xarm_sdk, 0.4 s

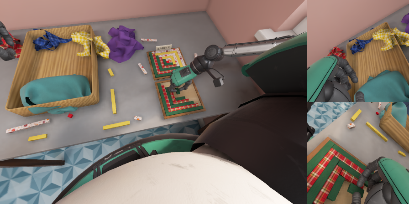R 305 -287 27, -1 -1 -100, 26 96 -1, 4, tips 18 33 107, 18 59 108, 7 45 63, -10 43 56, -22 41 51. L 468 155 302, 0 0 -100, -100 -1 0, 9, tips 18 -30 107, 18 -64 108, 6 -43 74, -10 -40 66, -22 -39 59. Base. Head -27 61. Camera 89 -30 548, 37 -23 -90, -46 -89 3
right.set_servo_cartesian([305.0, -287.4, 27.0, -179.2, -0.2, 164.7])
right.set_gripper_position(37)
right.move_thumb(17.5, 32.8, 106.6)
right.move_index(18.1, 59.1, 108.2)
right.move_middle(6.7, 45.0, 62.8)
right.move_ring(-9.9, 42.5, 55.7)
right.move_little(-21.6, 41.4, 50.8)
left.set_servo_cartesian([468.3, 154.5, 302.4, 179.9, 0.0, -89.4])
left.set_gripper_position(77)
left.move_thumb(17.7, -29.9, 106.8)
left.move_index(17.9, -63.9, 107.6)
left.move_middle(5.8, -43.3, 74.3)
left.move_ring(-10.2, -40.3, 65.6)
left.move_little(-21.6, -38.6, 59.1)
base.move(0.0, 0.0, 0.0)
head.move(-27.4, 60.6)

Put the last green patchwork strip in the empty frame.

right.set_servo_cartesian([304.4, -288.5, 22.5, -178.9, -0.7, 164.7])
right.set_gripper_position(0)
right.move_thumb(17.9, 38.0, 103.9)
right.move_index(19.2, 52.6, 105.6)
right.move_middle(6.7, 45.1, 62.7)
right.move_ring(-10.0, 42.8, 55.4)
right.move_little(-21.2, 41.4, 50.8)
left.set_servo_cartesian([468.0, 154.5, 302.6, 179.9, 0.0, -89.4])
left.set_gripper_position(81)
left.move_thumb(17.7, -29.4, 107.0)
left.move_index(17.8, -63.8, 107.5)
left.move_middle(6.2, -43.4, 74.1)
left.move_ring(-10.2, -40.3, 65.8)
left.move_little(-21.3, -38.6, 59.1)
head.move(-27.4, 60.5)
